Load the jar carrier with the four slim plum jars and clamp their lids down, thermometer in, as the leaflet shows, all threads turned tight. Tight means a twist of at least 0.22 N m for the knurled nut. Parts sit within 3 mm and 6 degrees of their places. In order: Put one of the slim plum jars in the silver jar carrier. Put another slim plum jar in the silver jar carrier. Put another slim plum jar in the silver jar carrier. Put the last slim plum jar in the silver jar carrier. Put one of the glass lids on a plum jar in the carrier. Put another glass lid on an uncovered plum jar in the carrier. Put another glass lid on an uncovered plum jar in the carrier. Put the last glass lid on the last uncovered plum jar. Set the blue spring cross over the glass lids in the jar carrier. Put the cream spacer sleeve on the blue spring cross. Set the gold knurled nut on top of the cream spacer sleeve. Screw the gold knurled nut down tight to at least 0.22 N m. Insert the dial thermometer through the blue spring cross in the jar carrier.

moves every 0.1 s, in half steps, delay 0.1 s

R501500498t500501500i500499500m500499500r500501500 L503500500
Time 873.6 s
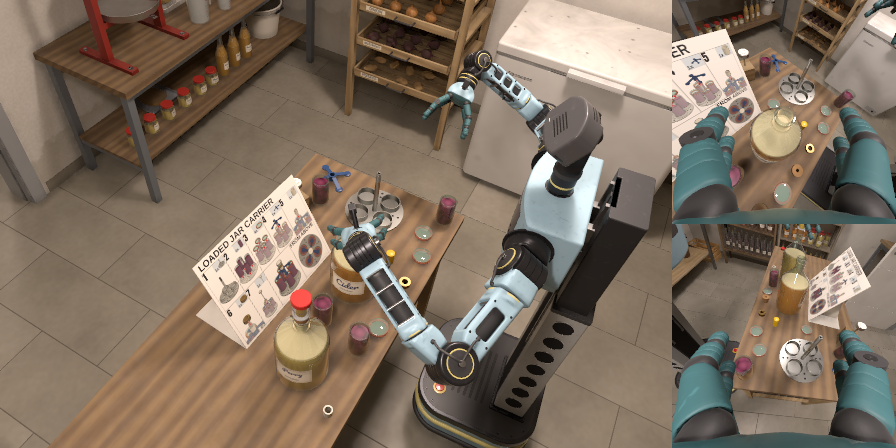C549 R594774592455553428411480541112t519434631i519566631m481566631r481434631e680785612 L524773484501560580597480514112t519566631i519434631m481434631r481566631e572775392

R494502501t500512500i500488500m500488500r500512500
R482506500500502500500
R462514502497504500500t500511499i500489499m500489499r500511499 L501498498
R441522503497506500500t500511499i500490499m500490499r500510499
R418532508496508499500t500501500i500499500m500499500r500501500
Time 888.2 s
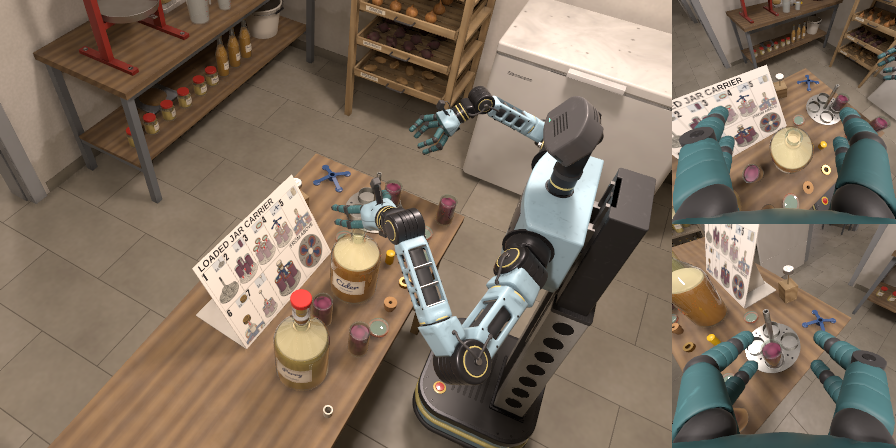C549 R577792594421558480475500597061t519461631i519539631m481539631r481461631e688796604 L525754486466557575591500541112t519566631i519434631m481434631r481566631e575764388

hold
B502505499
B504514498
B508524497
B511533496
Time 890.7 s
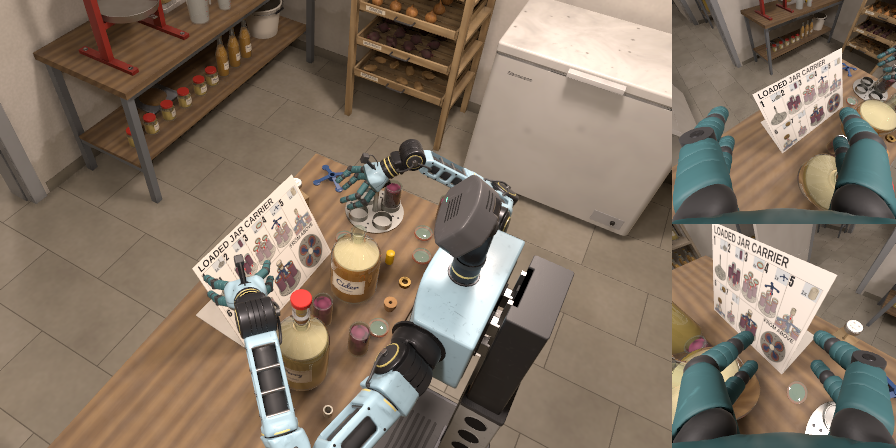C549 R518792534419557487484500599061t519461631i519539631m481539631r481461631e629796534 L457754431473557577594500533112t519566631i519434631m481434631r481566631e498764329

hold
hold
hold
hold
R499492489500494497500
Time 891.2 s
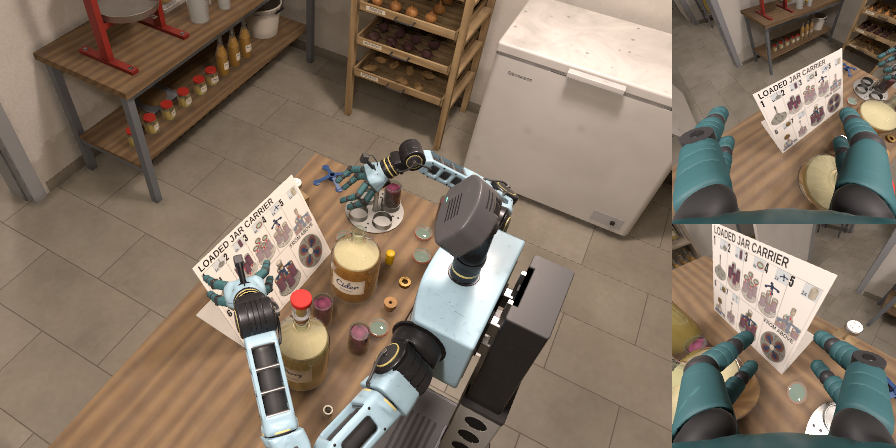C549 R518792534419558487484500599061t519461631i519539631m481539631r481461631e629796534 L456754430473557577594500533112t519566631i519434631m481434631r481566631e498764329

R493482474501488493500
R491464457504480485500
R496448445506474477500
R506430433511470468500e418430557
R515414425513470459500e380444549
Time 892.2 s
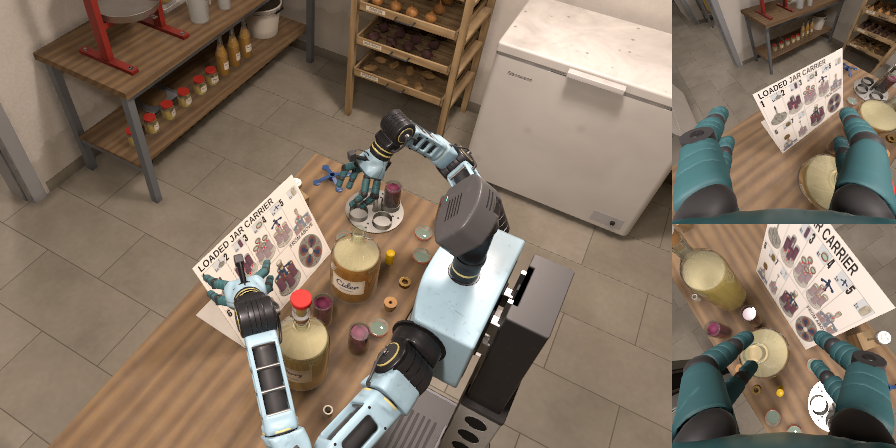C549 R522765507461590480455501589062t519461631i519539631m481539631r481461631e586764548 L456754431473557577594500533112t519566631i519434631m481434631r481566631e498763329

R497432371531500443500e383316431 Le497504503
R473486372525506453500e412346421
R453540384518510468500e435386421
R444588408510510482500e457428439
R446616430505508491500e461468456
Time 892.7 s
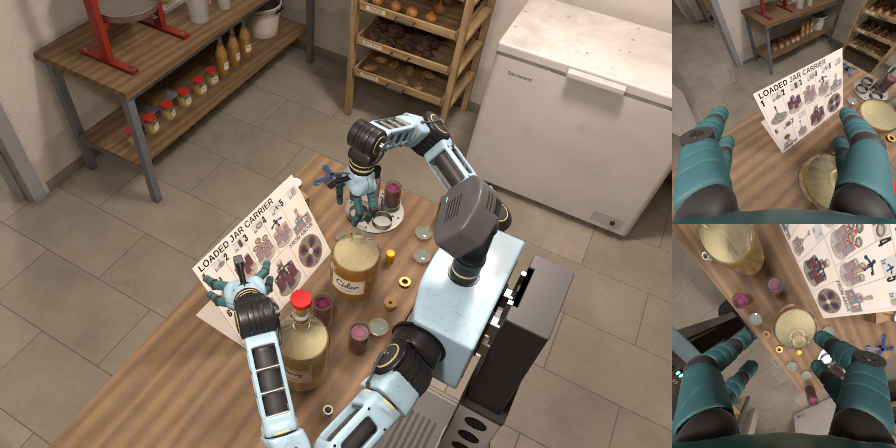C549 R518759481497600499457500590062t519461631i519539631m481539631r481461631e566733533 L456754430473557577594500533112t519566631i519434631m481434631r481566631e498764329

R454634449500506497500e460510473
R462642458497504500500e457540483
R470648468e461556491
R476648475497502503500e467562496
R484644482e473564499
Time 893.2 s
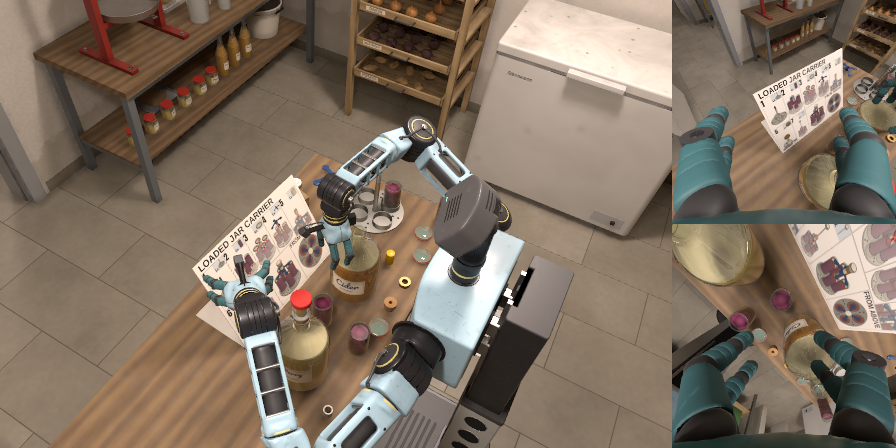C549 R508788471501600501461500592062t519461631i519539631m481539631r481461631e557739528 L456754430473557577594500533112t519566631i519434631m481434631r481566631e498764329

R490634487e477558497
R495614491
R499594494
R503570497
R503548497
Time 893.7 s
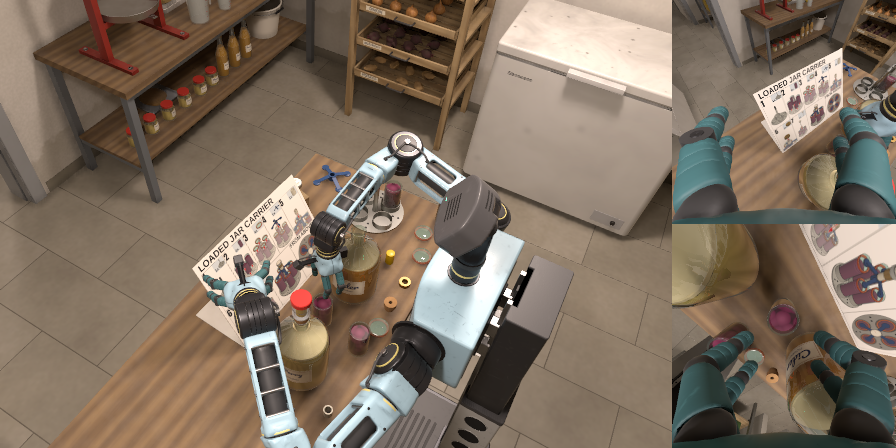C549 R505814469501600501462500592062t519461631i519539631m481539631r481461631e553749528 L456754430473557577594500533112t519566631i519434631m481434631r481566631e498764329

R503528497
R503514500
R503506500
hold
hold
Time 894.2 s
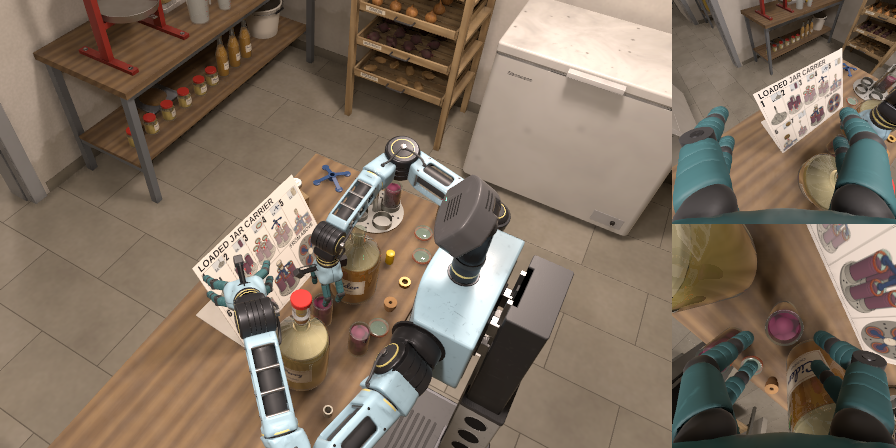C549 R505819469500600500461500592062t519461631i519539631m481539631r481461631e553751528 L456754430473557577594500533112t519566631i519434631m481434631r481566631e498764329

hold
hold
hold
R503498503
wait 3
R500512500
R497528497
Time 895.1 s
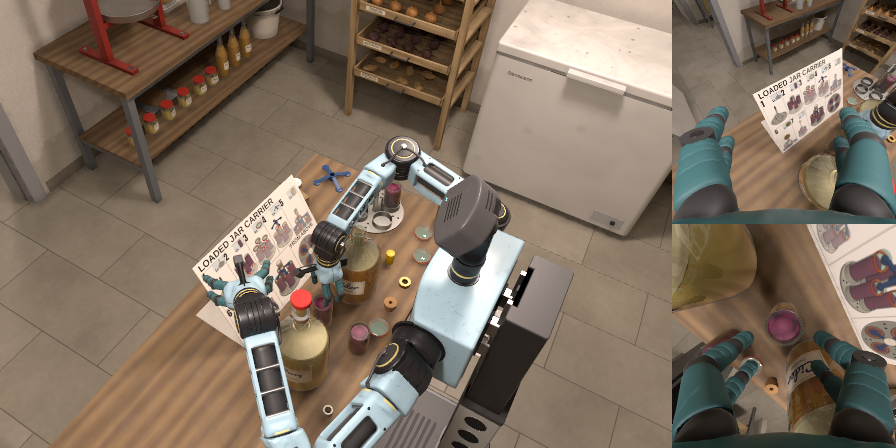C549 R505820469500600500461500592062t519461631i519539631m481539631r481461631e553751528 L456754430473557577594500533112t519566631i519434631m481434631r481566631e498764329

R493546496
R491556498
R494556498
R498552499
R500538500
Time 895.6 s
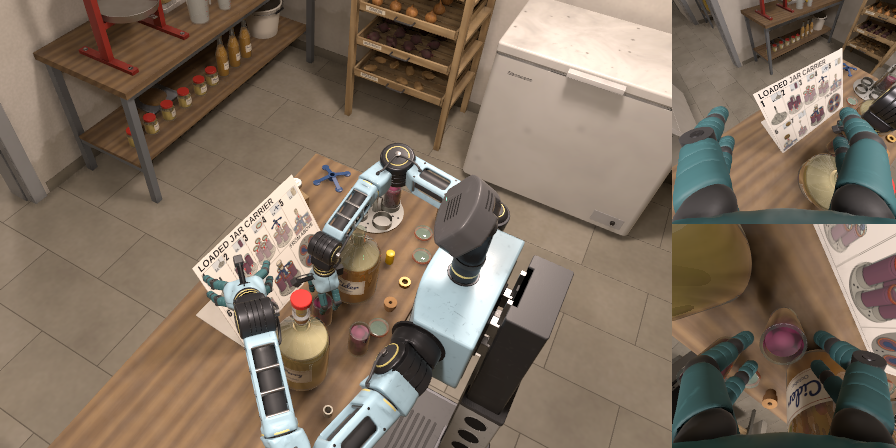C549 R503831468500600500461500592062t519461631i519539631m481539631r481461631e551757526 L456754430473557577594500533112t519566631i519434631m481434631r481566631e498764329

R502526501
R502512501
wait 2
R503500500
Rt500512500i500488500m500488500r500512500
hold
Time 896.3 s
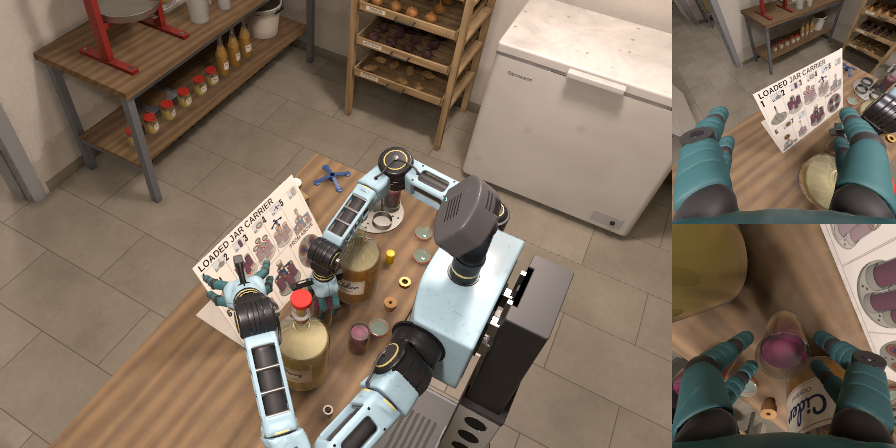C549 R503834468500600500461500592061t519461631i519539631m481539631r481462631e550759525 L456754430473557577594500533112t519566631i519434631m481434631r481566631e498764329

Rt500512500i500488500m500488500r500512500
Rt500502499i500497499m500497499r500503499
Rt500512497i500481495m500482495r500518495
Rt500523492i500466486m500467487r500533487
Rt500528489i500459480m500460481r500540481
Ri500461481m500462482
Rt499525490r500538482
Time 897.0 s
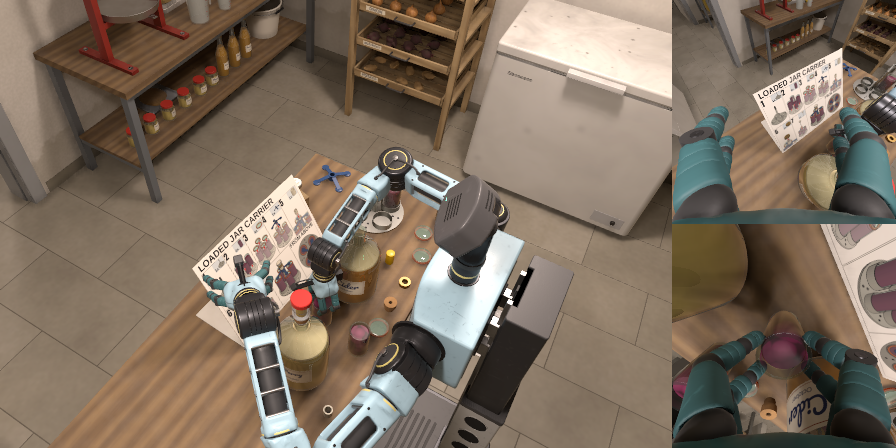C549 R503834468500600500461500592039t519473630i519528631m481527630r481473630e550759525 L456754430473557577594500533112t519566631i519434631m481434631r481566631e498764329

hold
Rt499525491i500461481
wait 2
R503490500
R503480500
R503468500
R502466501
R502472501
hold
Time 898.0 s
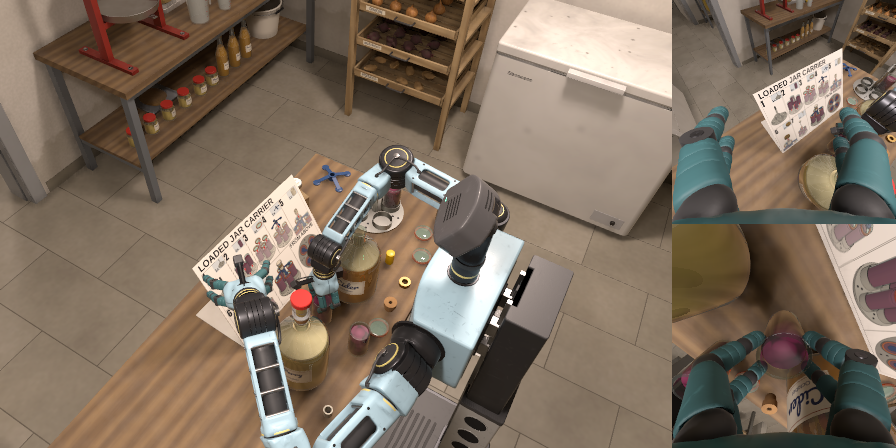C549 R503830468500600500461500592039t519473630i519528631m481527630r481473630e551757526 L456754430473557577594500533112t519566631i519434631m481434631r481566631e498764329

R503492500
hold
hold
R504494501 L504496501
R504484501e498484499 L504486501e497490503
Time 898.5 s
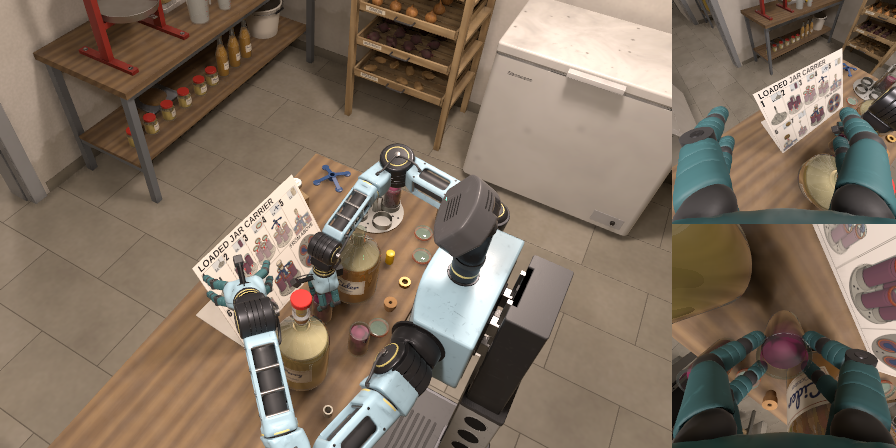C549 R503829468500600500461500592039t519473630i519528631m481527630r481473630e551756526 L456754430473557577594500533112t519566631i519434631m481434631r481566631e498764329

R502468501e498468499 L503470500e497476500
R502452501e498454499 L503454500e496464505
R503440500e500448500 L504440498e491460508
R503436500e500444500 L504438501e491454508
R503440500e500446500 L504442501e495452506
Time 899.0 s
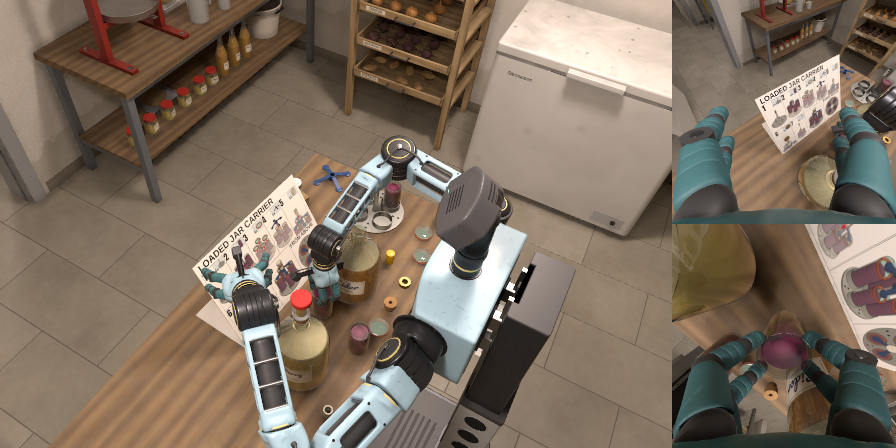C549 R503819468500600500461500592039t519473630i519528631m481527630r481473630e551747526 L456745430473557577594500533112t519566631i519434631m481434631r481566631e497756330

R504442501e500446500 L504446501e497450503
R504442501e500446500 L503442500e497448503
R504440501e500444500 L503442500e497446503
R502442501e498444499 L504442501e499446502
R502442501e498444499 L504444501e500444500
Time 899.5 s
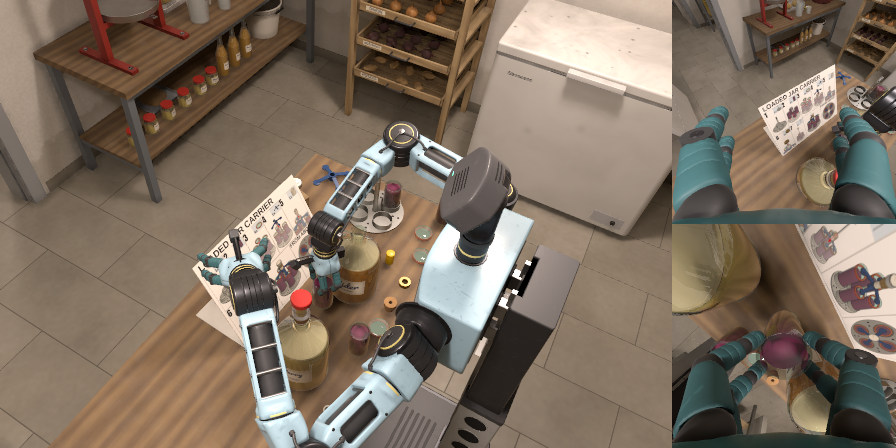C549 R503807468500600500461500592039t519473630i519528631m481527630r481473630e551735526 L456732430473557577594500533112t519566631i519434631m481434631r481566631e496745330

R502444501e498444499 L504444501e500444500
R504446501e498446499 L503448500e503442497
R504454501e498450499 L504456501e508442494
R503468500e498466499 L506470499e507454495
Le505480494
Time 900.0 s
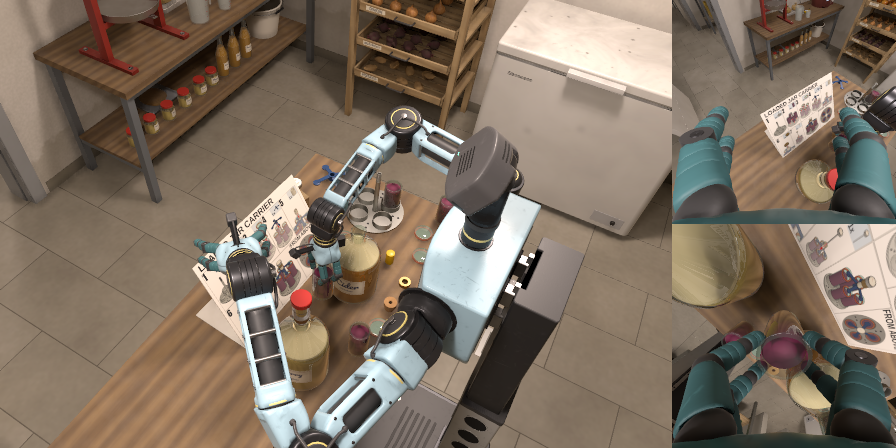C549 R503797468500600500461500592039t519473630i519528631m481527630r481473630e551724526 L456722430473557577594500533112t519566631i519434631m481434631r481566631e498732329

hold
hold
L503498500
hold
hold
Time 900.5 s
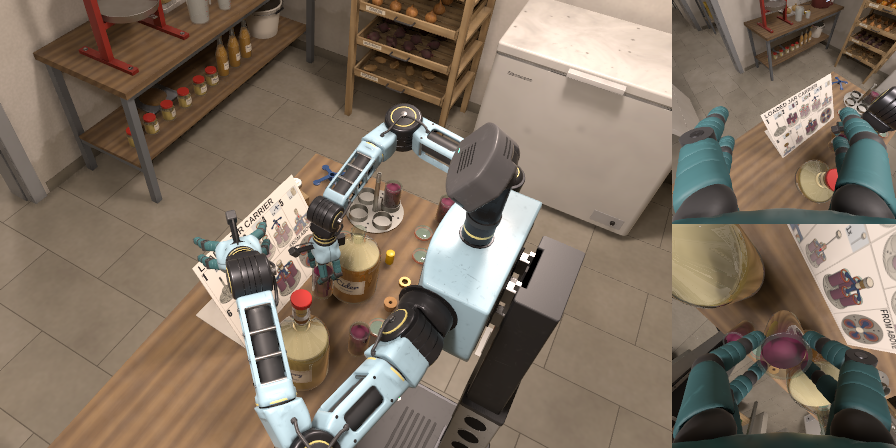C549 R503796468500600500461500592039t519473630i519528631m481527630r481473630e551724526 L456722430473557577594500533112t519566631i519434631m481434631r481566631e498731329

R499486504500508500500
R491474511500516500500
R484460523500530500500
R480452538500540500500
R476448558500554500500
R478446578500562500500
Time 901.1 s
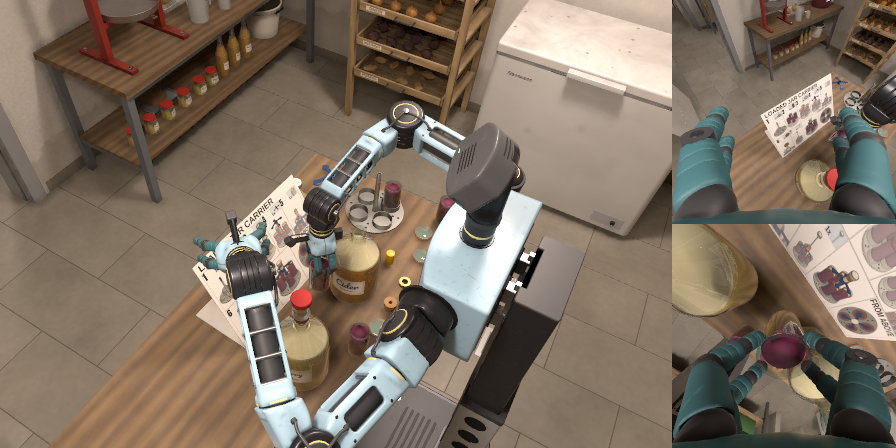C549 R500790473500600500479500598039t519473630i519528631m481527630r481473630e553721528 L456722430473557577594500533112t519566631i519434631m481434631r481566631e498731329

R482452599500570500500
R490460613500572500500t499524492i501461481m501462482r501538482
R498470622502572501500e553482543
R506480626502570501500e554486541
R512492628502566501500i501461481m501462482r501538482
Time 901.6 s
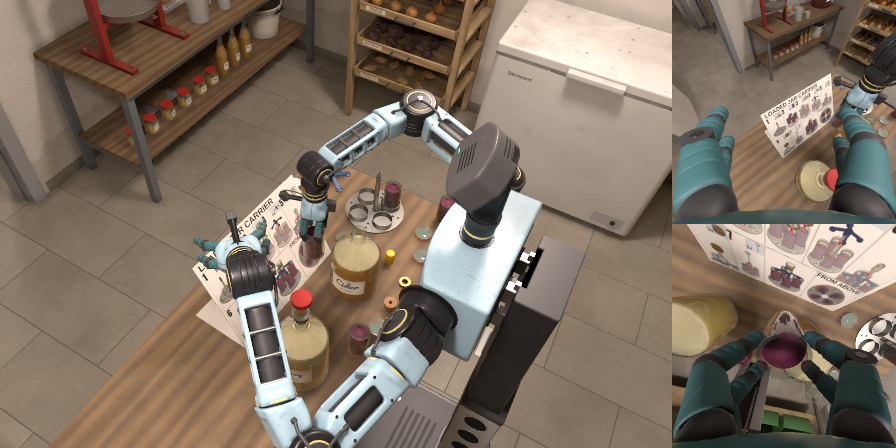C549 R497782495500600499531501595039t519473630i519528631m481527630r481473630e563717536 L456722430473557577594500533112t519566631i519434631m481434631r481566631e498731329

R517500628500562500500i501461481m501462482r501538482
R521508626501558498500i501461481m501462482r501538482
R526514627501554498500i501461481m501462482r501538482
R530518625501552498500i501461481m501462482r501538482
R532522622502550501500i501461481m501462482r501538482
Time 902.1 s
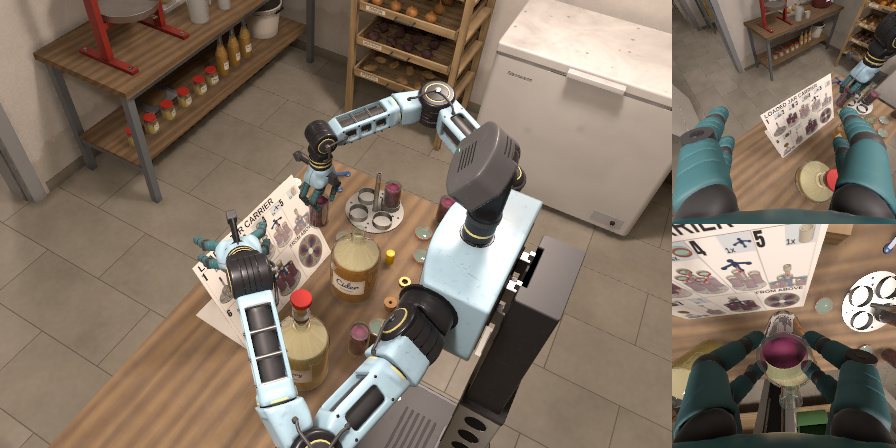C549 R500783523500600499570500572039t519473630i519528631m481527630r481473630e575719544 L456722430473557577594500533112t519566631i519434631m481434631r481566631e498731328

R535526619502550501500i501461481m501462482r501538482
R538530618502548501500i501461481m501462482r501538482
R542534617501548498500i501461481m501462482r501538482e538512513
R544536613501546498500i501461481m501462482r501538482e532514511
R547540610501544498500i501461481m501462482r501538482e526516509
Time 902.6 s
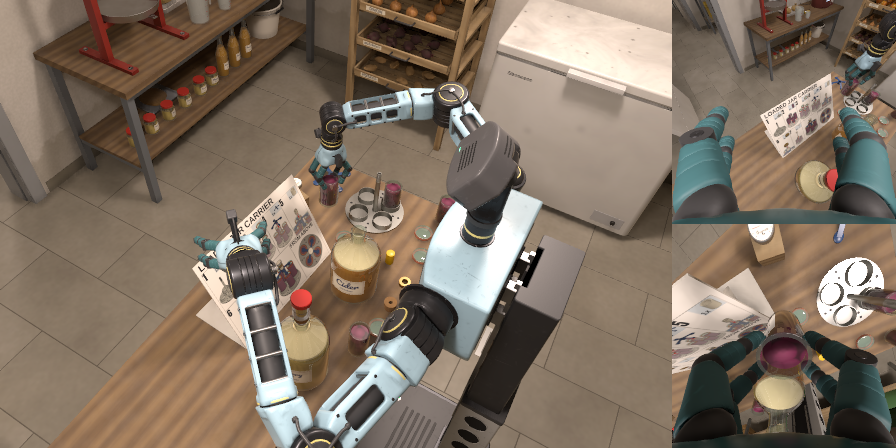C549 R508790549500600499591500541039t519473630i519528631m481527630r481473630e585722548 L456722431473557577594500533112t519566631i519434631m481434631r481566631e498730328

R548544609503544500500i501461481m501462482r501538482e525520507
R552546607502544501500i501461481m501462482r501538482e521520506
R555548604502544501500i501461481m501462482r501538482
R558552599502544501500i501461481m501462482r501538482
R561556593503544500500i501461481m502462482r502538482
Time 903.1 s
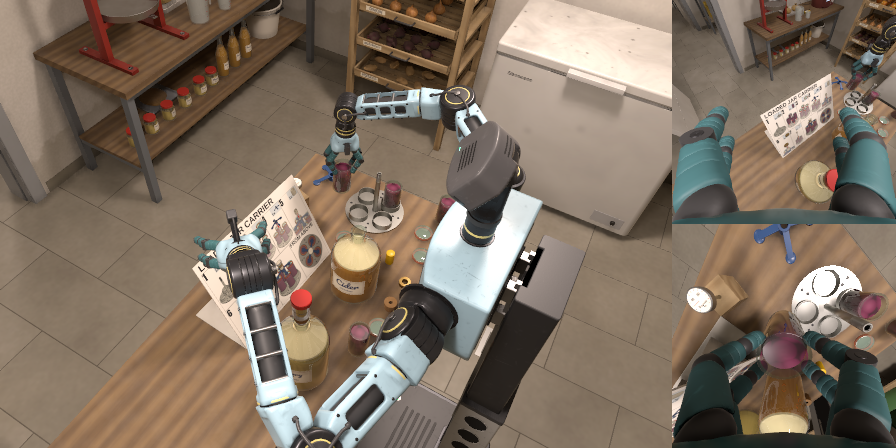C549 R519801573500600499600500509039t519473630i519528631m481527630r481473630e590727549 L456722431473557577594500533112t519566631i519434631m481434631r481566631e498731328

R565560584503544500500i502460481m502462482r502538482
R567562573503544500500i502460481m502462482r502538482
R567560554502542501500i502461481m502462482r502538482
R562554535502538501500i502461481m502462482r502538482
R551546513500530500500i502460481m502462482r502538482
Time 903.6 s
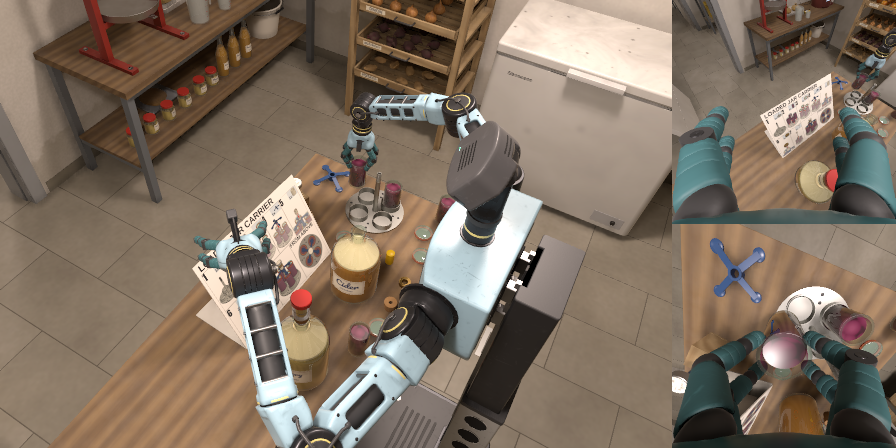C549 R533815589500600499597500476039t519473630i519528631m481527630r481473630e594733550 L456722431473557577594500533112t519566631i519434631m481434631r481566631e498731328

R540538499501524498500i502460481m502462482r502538482
R525526492i502460481m502462482r502538482
R515516491500508500500i502460481m502462482r502538482
R506506492i502460481m502462482r502538482
R502502494i502460481m502462482r502538482
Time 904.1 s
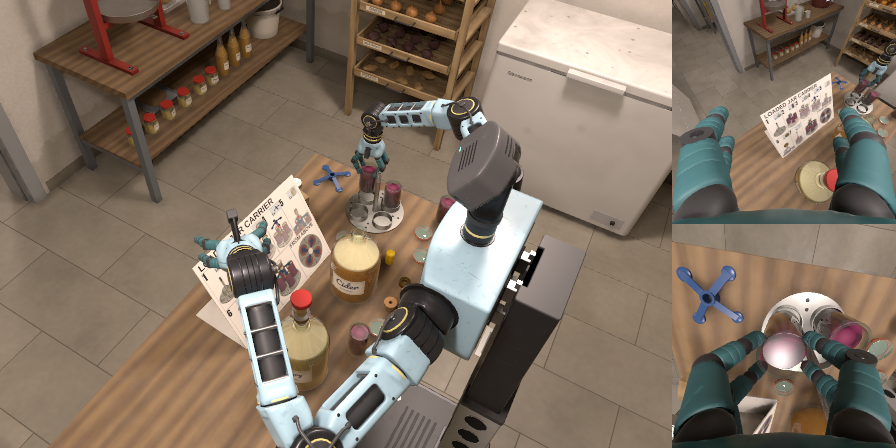C549 R540822590500600500593500462039t519473630i519528631m481527630r481473630e597735550 L456722431473557577594500533112t519566631i519434631m481434631r481566631e498731328

Ri502460481m502462482r502538482
Ri502460481m502462482r502538482
Ri502460481m502462482r502538482
Ri502460481m502462482r502538482
Ri502460481m502462482r502538482
Ri502460481m502462482r502538482
Ri502460481m502462482r502538482
Ri502460481m502462482r502538482
R501494496i502460480m502462482r502538482
Ri502460480m502462482r502538482
Ri502460480m502462482r502538482
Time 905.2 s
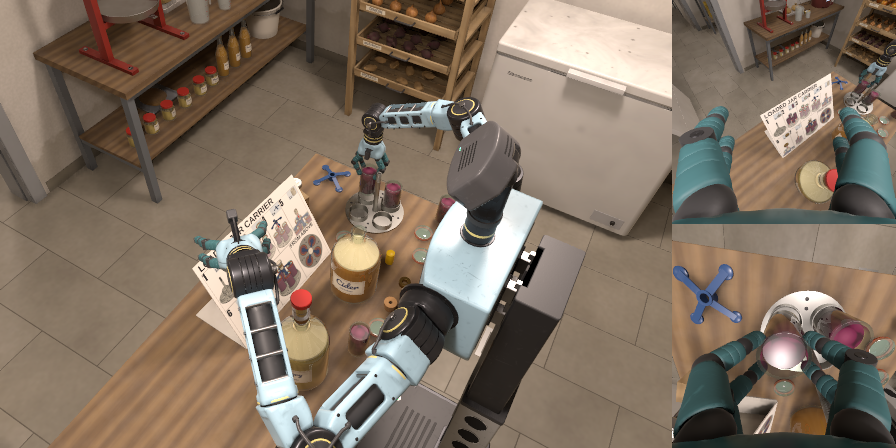C549 R539823589500600499593500462039t519473630i519528631m481527630r481473630e597735550 L456722431473557577594500533112t519566631i519434631m481434631r481566631e498731328

Ri502460480m502462482r502538482
Ri502460480m502462482r502538482
Ri502460480m502462482r502538482
R503500497i502460480m502462482r502538482
R505508497i502460480m502462482r502538482
R507512498i502460480m502462482r502538482
R507514498i502460480m502462482r502538482
R504512498503500500500i502460480m502462482r502538482
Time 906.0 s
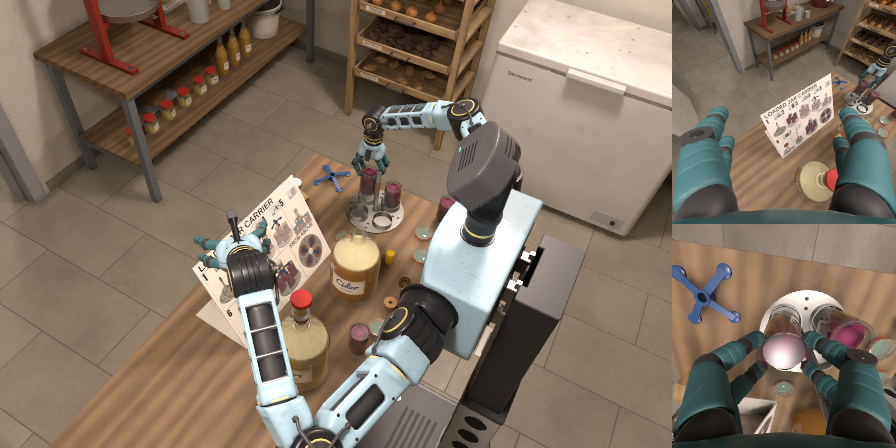C549 R540824589500600499593500462039t519473630i519528631m481527630r481473630e597736550 L456722431473557577594500533112t519566631i519434631m481434631r481566631e498731328

R501510498i502460480m502462481r502538481
R501508498i502460480m502462481r502538481
R501508498i502460480m502462482r502538482
R503508497i502460480m502462482r502538482
R503510497i502460480m502462482r502538482
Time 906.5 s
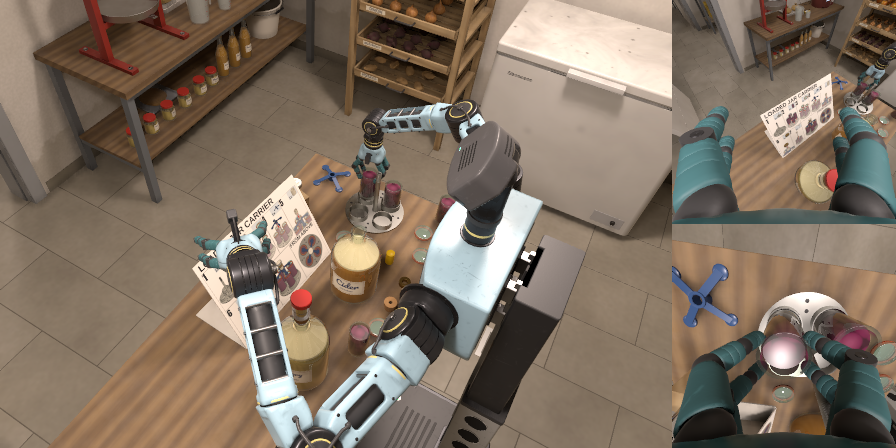C549 R540827589500600500593500462039t519473630i519528631m481527630r481473630e596737549 L456722431473557577594500533112t519566631i519434631m481434631r481566631e498731328

R503510497i502460480m502462482r502538482
R501512498i502460480m502462482r502538482
R501512498i502460480m502462482r502538482
R501512498i502460480m502462482r502538482
R501508498i502460480m502462482r502538482
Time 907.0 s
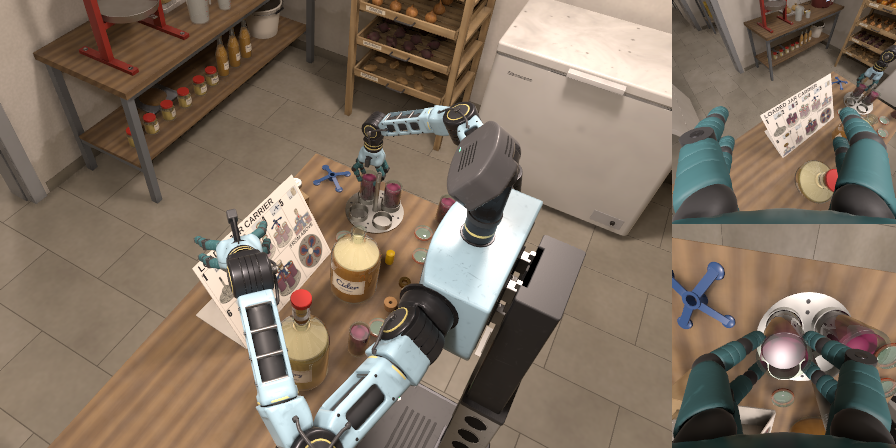C549 R540831589500600500593500462039t519473630i519528631m481527630r481473630e594739549 L456722431473557577594500533112t519566631i519434631m481434631r481566631e498731328

Ri502460480m502462482r502538482
Ri502460480m502462482r502538482
Ri502460480m502462482r502538482
Ri502460480m502462482r502538482
Ri502460480m502462482r502538482
R501498498t499512497i501478493m501479493r501521493
Rt500499500i500499500m500499500r500499500
Rt500498500i500502500m500502500r500498500
Rt500497500i500504500m500504500r500497500
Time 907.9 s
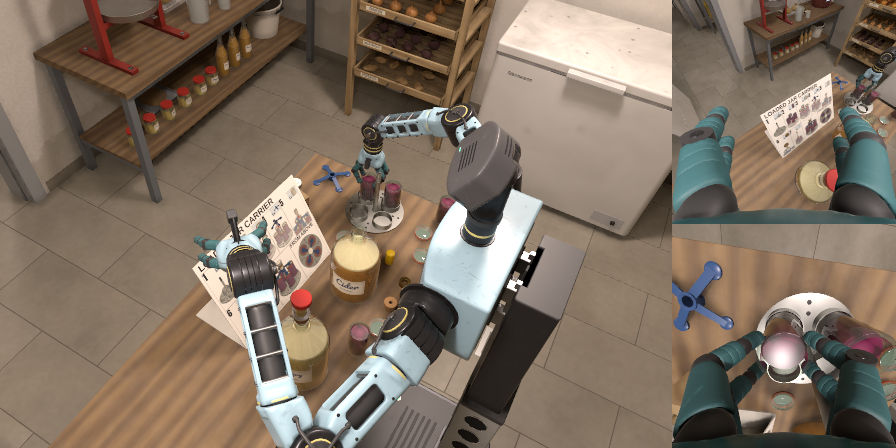C549 R540832589500600500593500462043t519470630i519529631m481529631r481471631e594740549 L456722431473557577594500533112t519566631i519434631m481434631r481566631e498731328

Rt500496500i500505500m500506500r500495500
Rt499495500i500505500m500506500r500494500
Ri500503500m500504500r500496500
Rt499499501m500501500
Rt500500501
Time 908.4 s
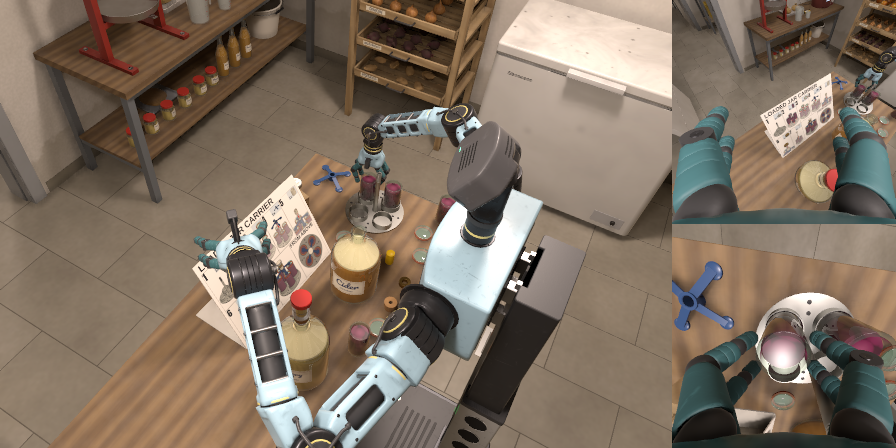C549 R540832589500600500593500462054t518465631i519535631m481535631r481465631e594740549 L456722431473557577594500533112t519566631i519434631m481434631r481566631e498731328

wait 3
R501500498e505518497
Re509530495
Re513538493
Re515538491
Re513540490
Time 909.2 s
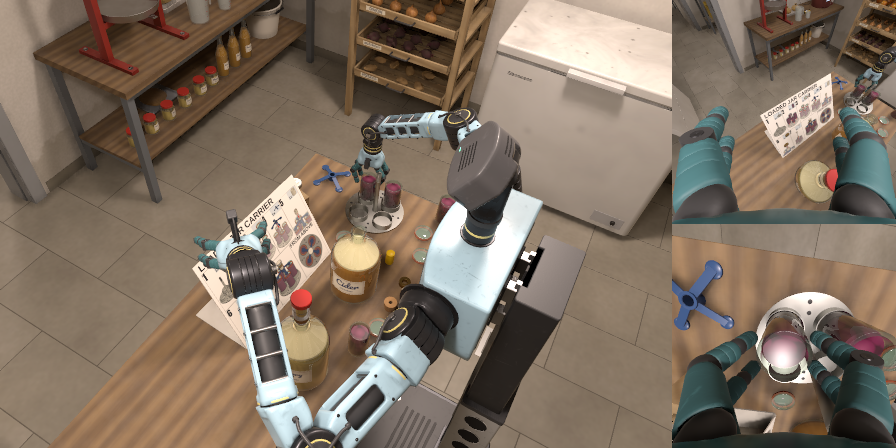C549 R540832589500600500593500462054t519465631i519535631m481535631r481465631e596745548 L456722431473557577594500533112t519566631i519434631m481434631r481566631e498731328

Re510540488
Re507540485
Re504542485 Le496506505
Re503542484
Re500544482
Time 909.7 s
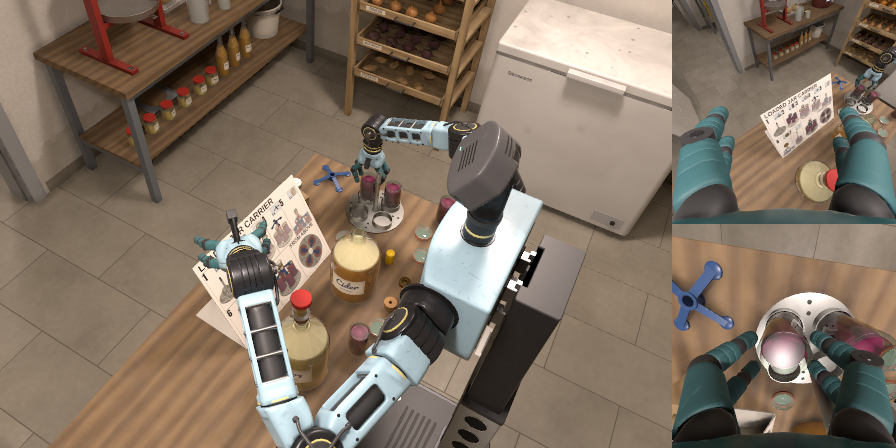C549 R540832589500600500593500462054t519465631i519535631m481535631r481465631e599754545 L456722431473557577594500533112t519566631i519434631m481434631r481566631e498731329

Re496544479
hold
hold
R501498498500500500500
hold
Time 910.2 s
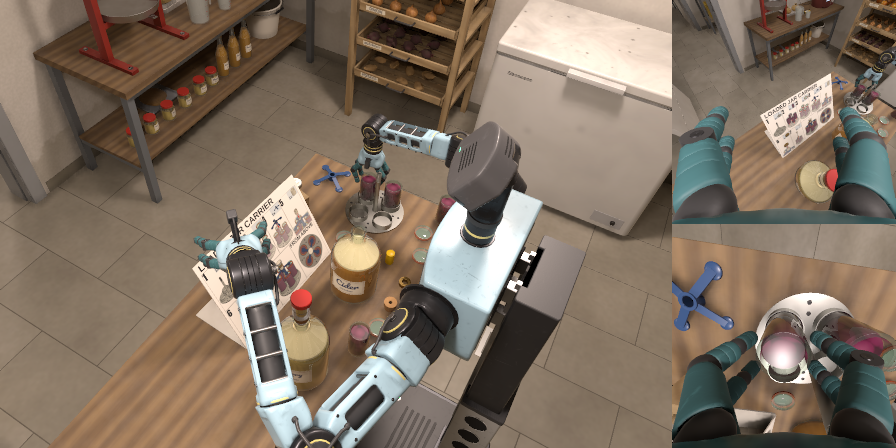C549 R540832589500600500593500462054t519465631i519535631m481535631r481465631e598759542 L456722431473557577594500533112t519566631i519434631m481434631r481566631e498731329

hold
R501484498
R501468498
R501446498
R500432500503496500500e512486507
R483432505515474497500
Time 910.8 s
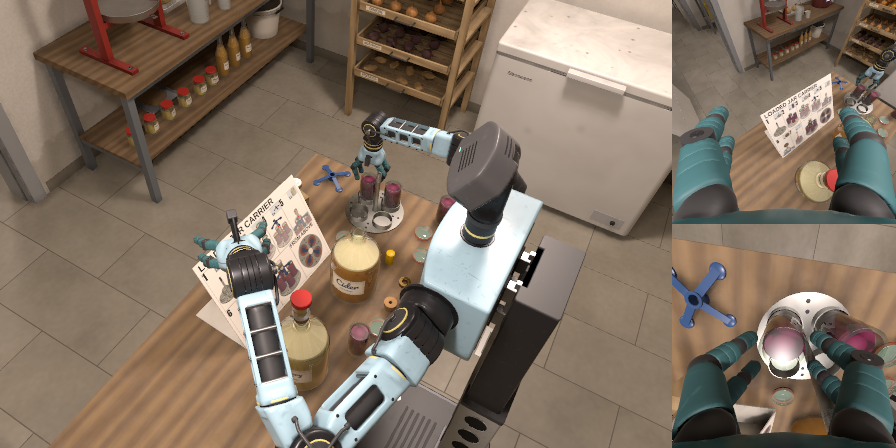C549 R540826589500600500593500462054t519465631i519535631m481535631r481465631e601757544 L456722431473557577594500533112t519566631i519434631m481434631r481566631e498731329

R465438508529450493500
R451440504542424493500
R447434495545410498500t500494500i500506500m500506500r500494500
R453430482546400504500t500490500i500510500m500510500r500490500
R459428472541396510500
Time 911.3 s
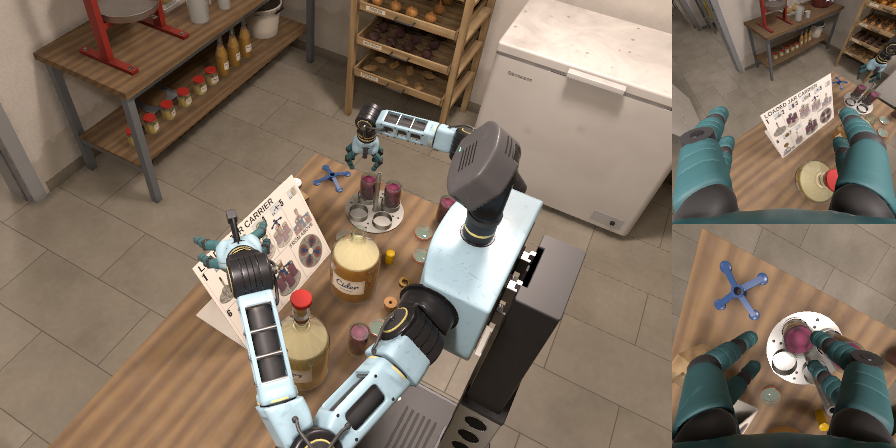C549 R531812591497597525600501508059t519462631i519538631m481537631r481462631e604753545 L456722431473557577594500533112t519566631i519434631m481434631r481566631e498731329

R467432458537396515500
R475434449532396521500
R482442439528398526500
R490448433523400529500
R499460425518406532500
